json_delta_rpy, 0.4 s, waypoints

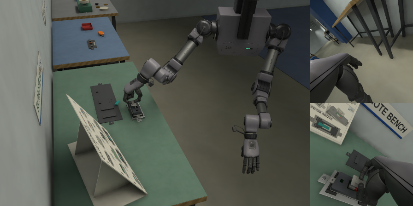R 512 -580 851, 0 1 -100, 25 -97 -1, 2, tips 15 33 109, 22 56 110, 5 45 64, -12 42 57, -27 39 53. L 623 26 596, 0 0 -100, -100 -1 0, 96, tips 15 12 123, 26 -105 124, 5 -106 125, -16 -106 122, -40 -102 103. Base. Camera 1681 -324 1673, -82 -10 -57, -12 99 0

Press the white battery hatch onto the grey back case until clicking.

{"right": {"position": {"x": 1.9, "y": 11.4, "z": -5.1}, "rotation": {"roll": 0.8, "pitch": 0.8, "yaw": -0.8}, "grip": 0.00, "thumb": {"thumb_x": 2.0, "thumb_y": 5.0, "thumb_z": -3.0}, "index": {"index_x": 0.0, "index_y": -4.8, "index_z": -2.7}, "middle": {"middle_x": 0.0, "middle_y": 0.0, "middle_z": -0.1}, "ring": {"ring_x": 0.2, "ring_y": -0.4, "ring_z": 0.3}, "little": {"little_x": 0.2, "little_y": -0.4, "little_z": 0.5}}, "left": {"position": {"x": -0.4, "y": 0.1, "z": -0.1}, "rotation": {"roll": -0.1, "pitch": 0.1, "yaw": 0.0}}, "base": {"forward": 0.1, "left": 0.0, "turn_left": 0.0}}
